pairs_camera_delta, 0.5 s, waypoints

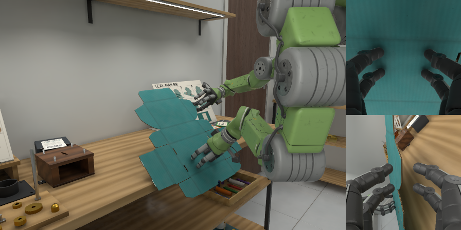R 117 -57 1214, -76 36 -54, -29 56 78, 30, tips 18 -23 146, 18 23 147, -18 23 146, -18 -23 147. L 116 168 963, -49 61 63, -70 16 -70, 59, tips 18 38 147, 18 -37 147, -18 -38 147, -18 38 147. Base. Camera 377, -1 -98 -20

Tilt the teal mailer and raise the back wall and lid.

R: position x=-41 y=+9 z=-40 rotation rx=-0.1 ry=+0.0 rz=+0.0 grip=-4 thumb thumb_x=+0 thumb_y=+2 thumb_z=+0 index index_x=+0 index_y=-4 index_z=+0 middle middle_x=+0 middle_y=-2 middle_z=+0 ring ring_x=+0 ring_y=+3 ring_z=+0 | L: position x=-3 y=+6 z=+2 rotation rx=-0.4 ry=-0.2 rz=+0.2 grip=+4 thumb thumb_x=+0 thumb_y=-1 thumb_z=+0 index index_x=+0 index_y=-4 index_z=+1 middle middle_x=+0 middle_y=+0 middle_z=+0 ring ring_x=+0 ring_y=-2 ring_z=+1 | base forward=+0 left=+0 turn_left=+0.0
